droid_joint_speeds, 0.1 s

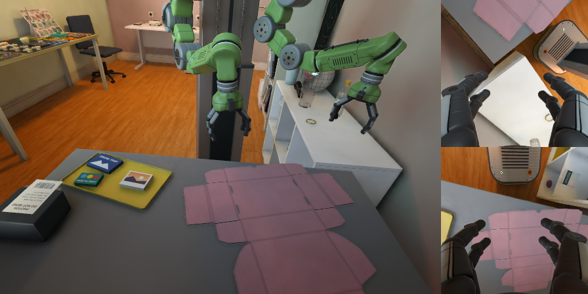R joints -14 -44 80 75 62 -142 -17, 379 -93 164, -1 11 -99, 1 99 11, 94, tips 18 -57 147, 18 53 147, -18 53 147, -18 -53 147. L joints 28 -32 83 62 65 -151 72, 397 355 184, -1 -5 -100, -81 -59 3, 94, tips 18 57 147, 18 -53 147, -18 -53 147, -18 53 147. Torso joints 727. Base. Camera 987 -275 541, -80 21 -57, 21 98 6

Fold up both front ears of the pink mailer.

[0.68, 0.29, -0.04, -0.56, -0.14, 0.41, -0.91, 0.37, 0.000, 0.025, -0.005, 0.000, -0.035, -0.025, 0.000, -0.035, -0.025, 0.000, 0.034, -0.025, -0.27, -0.13, 0.00, 0.05, -0.08, 0.17, -1.46, 0.37, 0.000, -0.025, 0.000, 0.000, 0.034, -0.025, 0.000, 0.034, -0.025, 0.000, -0.034, -0.025, -0.016, 0.000, 0.000, 0.00]
